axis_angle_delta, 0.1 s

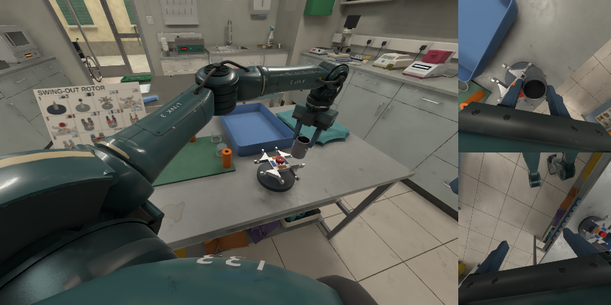R 370 -190 332, 0 0 -100, 0 100 0, 110. L 599 83 176, 1 1 -100, -23 -97 -1, 49. Base. Head 35 41. Camera 99 48 492, 62 43 -66, 57 -82 0

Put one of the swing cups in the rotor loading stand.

right position: 0.0 0.0 0.0
left position: 0.0 0.0 -1.2; rotation: -0.26 0.35 -0.90 0.6; gripper: 3.9
base: 0.0 0.0 0.0
head: -0.1 0.0
